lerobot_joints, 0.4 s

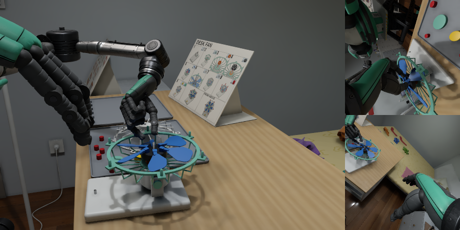R joints 106 79 -50 126 -80 90 -154, 420 -239 321, 0 0 -100, 91 42 0, 96, tips 15 -12 123, 21 106 124, 4 106 125, -13 107 122, -28 104 102. L joints 105 66 -92 97 140 -79 -154, 502 179 145, 41 -65 -65, 91 38 19, 6, tips 15 -32 125, 16 -62 126, 7 -44 74, -10 -40 66, -22 -39 60. Torso joints 158. Base. Camera 574 -510 442, -2 94 -34, 100 2 -1
{"right_j1.pos": 106.2, "right_j2.pos": 78.5, "right_j3.pos": -50.3, "right_j4.pos": 125.6, "right_j5.pos": -80.1, "right_j6.pos": 89.9, "right_j7.pos": -154.3, "right_grip.pos": 100, "right_thumb_x.pos": 15.0, "right_thumb_y.pos": -12.1, "right_thumb_z.pos": 123.1, "right_index_x.pos": 21.1, "right_index_y.pos": 105.7, "right_index_z.pos": 124.2, "right_middle_x.pos": 4.0, "right_middle_y.pos": 106.3, "right_middle_z.pos": 125.3, "right_ring_x.pos": -12.5, "right_ring_y.pos": 106.7, "right_ring_z.pos": 121.6, "right_little_x.pos": -28.1, "right_little_y.pos": 104.4, "right_little_z.pos": 102.2, "left_j1.pos": 104.9, "left_j2.pos": 66.4, "left_j3.pos": -91.8, "left_j4.pos": 97.1, "left_j5.pos": 140.4, "left_j6.pos": -78.5, "left_j7.pos": -153.9, "left_grip.pos": 6, "left_thumb_x.pos": 14.9, "left_thumb_y.pos": -31.8, "left_thumb_z.pos": 124.6, "left_index_x.pos": 15.8, "left_index_y.pos": -62.2, "left_index_z.pos": 125.5, "left_middle_x.pos": 6.5, "left_middle_y.pos": -43.9, "left_middle_z.pos": 74.3, "left_ring_x.pos": -10.2, "left_ring_y.pos": -40.2, "left_ring_z.pos": 66.2, "left_little_x.pos": -21.5, "left_little_y.pos": -39.3, "left_little_z.pos": 59.7, "t1.pos": 157.9, "forward.pos": 0.0, "left.pos": 0.0, "turn_left.pos": 0.0}

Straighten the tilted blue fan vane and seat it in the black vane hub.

{"right_j1.pos": 106.2, "right_j2.pos": 78.5, "right_j3.pos": -50.3, "right_j4.pos": 125.6, "right_j5.pos": -80.0, "right_j6.pos": 89.9, "right_j7.pos": -154.3, "right_grip.pos": 100, "right_thumb_x.pos": 14.9, "right_thumb_y.pos": -12.0, "right_thumb_z.pos": 123.1, "right_index_x.pos": 21.1, "right_index_y.pos": 105.6, "right_index_z.pos": 124.3, "right_middle_x.pos": 3.9, "right_middle_y.pos": 106.3, "right_middle_z.pos": 125.3, "right_ring_x.pos": -12.6, "right_ring_y.pos": 106.7, "right_ring_z.pos": 121.6, "right_little_x.pos": -28.2, "right_little_y.pos": 104.3, "right_little_z.pos": 102.2, "left_j1.pos": 103.5, "left_j2.pos": 64.1, "left_j3.pos": -92.0, "left_j4.pos": 95.8, "left_j5.pos": 139.9, "left_j6.pos": -77.0, "left_j7.pos": -154.3, "left_grip.pos": 7, "left_thumb_x.pos": 14.7, "left_thumb_y.pos": -32.6, "left_thumb_z.pos": 124.6, "left_index_x.pos": 15.7, "left_index_y.pos": -62.2, "left_index_z.pos": 125.5, "left_middle_x.pos": 6.5, "left_middle_y.pos": -43.9, "left_middle_z.pos": 74.4, "left_ring_x.pos": -10.3, "left_ring_y.pos": -40.4, "left_ring_z.pos": 65.5, "left_little_x.pos": -21.3, "left_little_y.pos": -39.3, "left_little_z.pos": 59.8, "t1.pos": 157.9, "forward.pos": -0.1, "left.pos": -0.1, "turn_left.pos": 0.0}
